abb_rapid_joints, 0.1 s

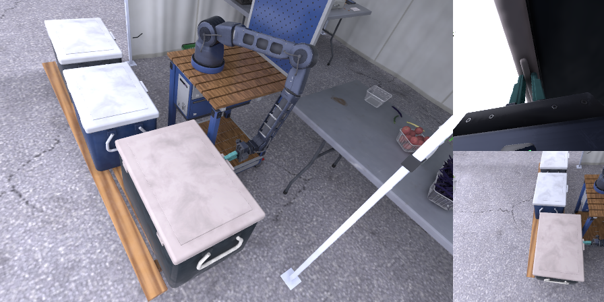R joints -111 75 -19 110 -72 63 88, 331 470 361, 99 -3 -14, -14 0 -99, 14. Camera 1043 1151 1444, -50 -48 -72, -81 56 18
MoveAbsJ [-110.8,75.0,-18.7,109.5,-72.3,63.4,87.9], vmax, fine, tool0;
g_MoveTo 13.6;

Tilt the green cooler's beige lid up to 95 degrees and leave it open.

MoveAbsJ [-108.7,75.4,-20.7,110.2,-75.8,60.3,89.2], vmax, fine, tool0;
g_MoveTo 0.0;
